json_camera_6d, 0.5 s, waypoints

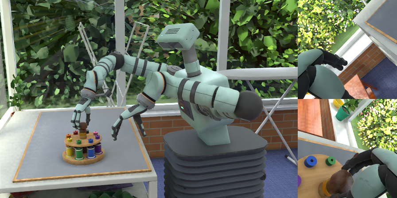R -276 109 1488, 0 96 26, -56 22 -80, 42, tips 12 12 105, 20 66 105, 5 66 105. L -65 121 1198, 0 97 25, 97 -6 22, 81, tips 13 10 103, 18 -89 104, 3 -90 105. Base. Camera 634, 0 -97 -25
{"right": {"position": [-0.276, 0.109, 1.488], "rotation": [0.830, 0.150, -0.537, -0.557, 0.218, -0.801], "gripper": 0.042, "thumb": [0.012, 0.012, 0.105], "index": [0.020, 0.066, 0.105], "middle": [0.005, 0.066, 0.105]}, "left": {"position": [-0.065, 0.121, 1.198], "rotation": [-0.231, -0.246, 0.941, 0.973, -0.058, 0.224], "gripper": 0.081, "thumb": [0.013, 0.010, 0.103], "index": [0.018, -0.089, 0.104], "middle": [0.003, -0.090, 0.105]}, "base": [0.000, 0.000, 0.000]}

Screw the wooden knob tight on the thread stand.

{"right": {"position": [-0.277, 0.109, 1.488], "rotation": [0.980, -0.054, 0.190, 0.198, 0.248, -0.948], "gripper": 0.020, "thumb": [0.012, 0.018, 0.105], "index": [0.020, 0.059, 0.105], "middle": [0.005, 0.060, 0.105]}, "left": {"position": [-0.065, 0.122, 1.198], "rotation": [-0.231, -0.244, 0.942, 0.973, -0.058, 0.224], "gripper": 0.081, "thumb": [0.013, 0.010, 0.103], "index": [0.018, -0.089, 0.104], "middle": [0.003, -0.090, 0.105]}, "base": [0.000, 0.000, 0.000]}
